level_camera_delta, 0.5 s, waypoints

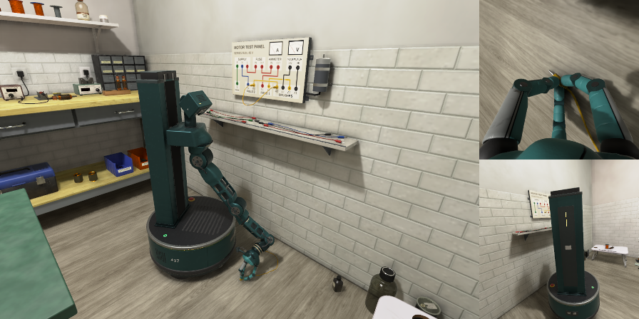R 28 1116 1029, -41 85 -33, 65 53 55, 7, tips 0 -9 149, 11 6 150, -11 7 150. Base. Camera 1133, 0 37 93, 100 -1 0

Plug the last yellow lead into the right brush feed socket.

R499450500499500500493t500503498i489494494m511494494
